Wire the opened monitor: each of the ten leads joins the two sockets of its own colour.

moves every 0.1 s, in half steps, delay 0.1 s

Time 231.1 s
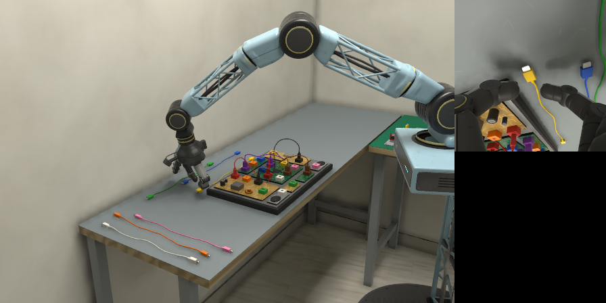C521 R473676631517597517448495585028t500473658i530625657m500524660r470625657e554543599

R501504502
hold
hold
R503490497499508503500t500502500m500499500
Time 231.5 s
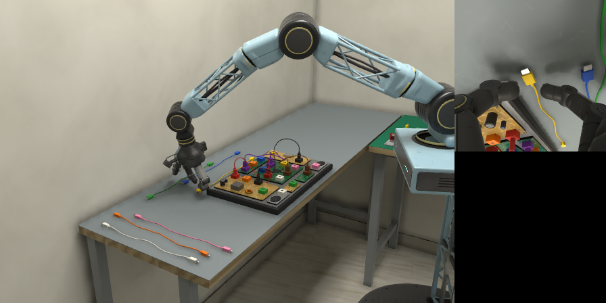C521 R473677631517597516448495585028t500473658i530625657m500524660r470625657e554543599

R505480490496520506500t500505500m500496500
R509474482492538513500
R511478475489554518500t500504500m500496500
R513490470488562521500t500503500m500496500
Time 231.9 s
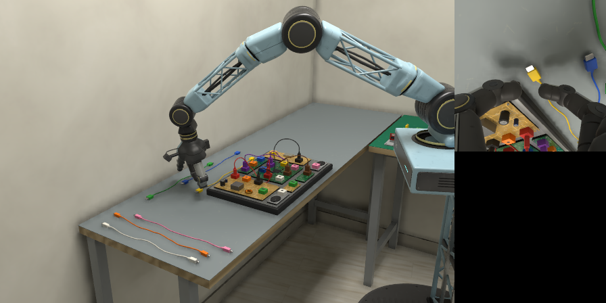C521 R474674628513599510467495594020t500477658i530625657m500521660r470625657e556539599

R513502470490560520500t500503500m500496500
R509508478493544517500t500503500
R506510487496528512500t500504497i500497502m500492496r500497502
R502508495498514505500t500500499i500500501m500499501r500501500
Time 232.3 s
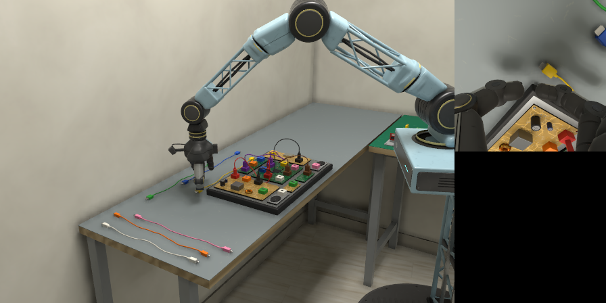C521 R476674623500600501506499600012t500480658i530624657m500516659r470624657e561530598

Rt500502499m500497499r500501500
Rt500507497i500496503m500489495r500496503
Rt500500501i500501499m500502501r500501500
hold
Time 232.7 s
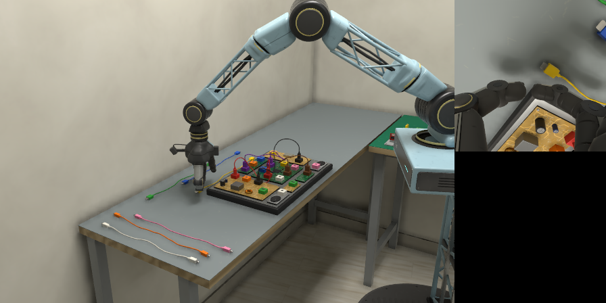C521 R476675622500600500508500600002t500484656i530622659m500509656r470622660e561531598

R500508500500502500500t500497502
R500520500
R499530498500502500500
R499532498
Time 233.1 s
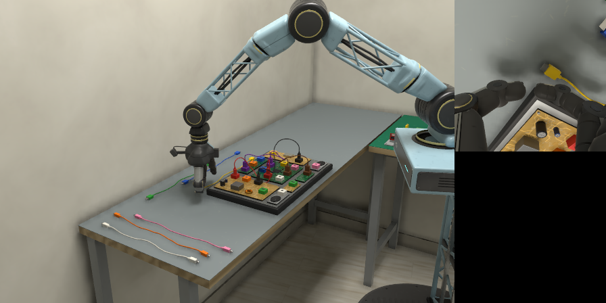C521 R476678622500600500509500600011t500482658i530624657m500516660r470624658e561532598

R498526501r500501499
R494518502
R487508505
R480502505
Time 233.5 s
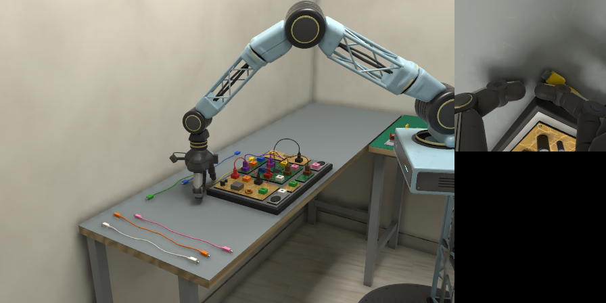C521 R475683622500600500510500600011t500481658i530624657m500516660r470623658e558536598

R479502505r500502498
R479502507m500501501
R480500509
R482496510m500502501
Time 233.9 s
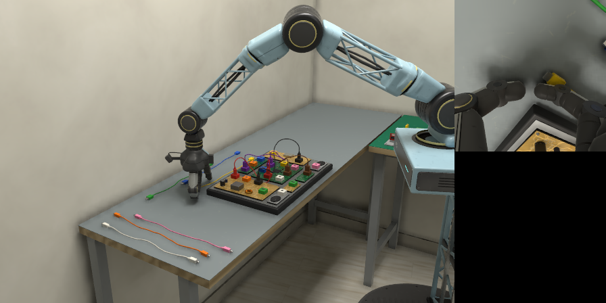C521 R471683623500600500510500600011t500481658i530624657m500515659r470623659e557538598

R487482505
R492468496
R496464493
R497472492m500499500
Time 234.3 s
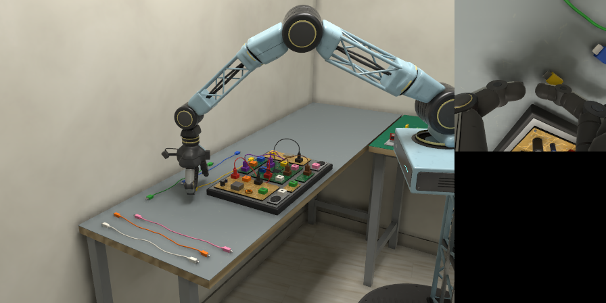C521 R469677624500600500510500600012t500481658i530624657m500517660r470623659e557537598

R499484496
hold
hold
hold
R499494504500492500500t500497500m500504500
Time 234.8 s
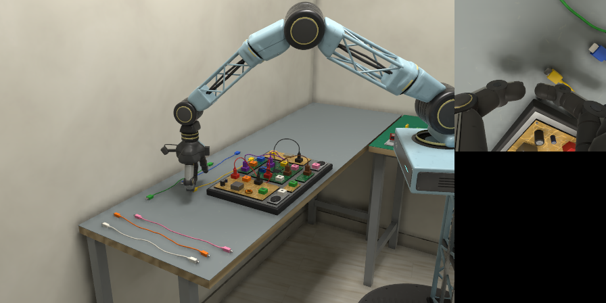C521 R469675623500600500510500600011t500481658i530624657m500516660r470623659e558536598

R499488511500480500500t500493500m500507500
R501484521500462500500t500492500m500508500
R501484527500446500500
R501494534500434500500
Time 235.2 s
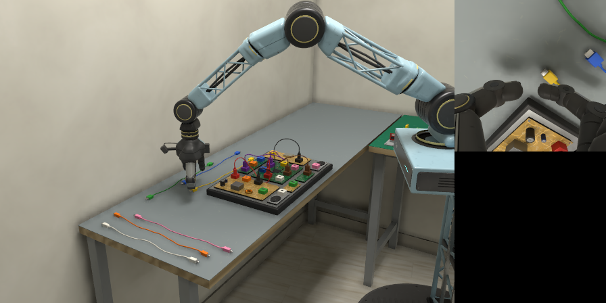C521 R468673625500600500495500600022t500476658i530624657m500522660r470623659e559535601

R502506535500430500500
R500520532500440500500
R500524523500456500500
R500524513500474500500
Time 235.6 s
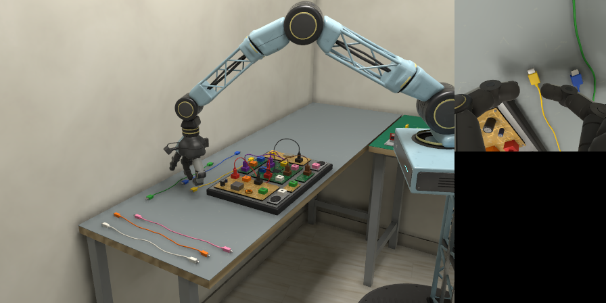C521 R468674632500600500449500586028t500473658i530624657m500525660r470623659e559536611

R499518504500488500500
R501510502
R501502502
hold
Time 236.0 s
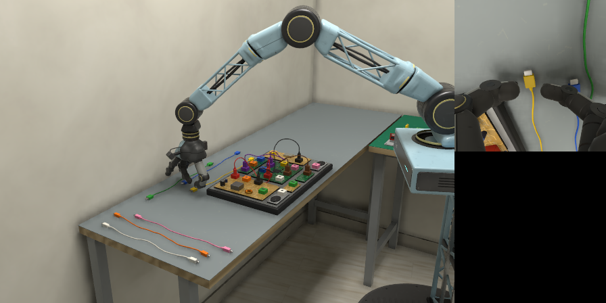C521 R468678634500600500439500579028t500473658i530624657m500525660r470623659e558538613

hold
R500508500
R500516500
R500524500500498500500
